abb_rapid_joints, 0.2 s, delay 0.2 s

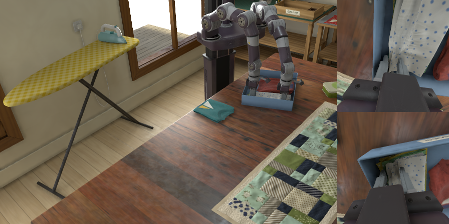R joints -14 54 28 88 1 9 149, 424 -98 47, 1 1 -100, -70 72 0, 37. L joints -18 81 9 47 0 43 -119, 564 27 45, 0 -1 -100, -69 72 -1, 26. Torso joints 831. Base. Camera 1910 -1254 1214, -77 29 -56, 41 91 -9
T_ROB_R: MoveAbsJ [-14.1,54.4,28.4,87.7,0.9,8.9,149.0], vmax, fine, tool0;
T_ROB_R: g_MoveTo 36.6;
T_ROB_L: MoveAbsJ [-17.7,81.1,9.0,46.9,0.5,42.6,-118.6], vmax, fine, tool0;
T_ROB_L: g_MoveTo 25.8;
Set_torso [831.3];
Set_base [0.0,0.0,0.0];

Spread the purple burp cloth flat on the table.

T_ROB_R: MoveAbsJ [-14.3,47.2,27.9,92.7,0.6,11.6,149.5], vmax, fine, tool0;
T_ROB_L: MoveAbsJ [-17.6,73.0,10.6,52.8,0.5,43.2,-118.8], vmax, fine, tool0;
Set_base [0.0,-0.1,0.0];
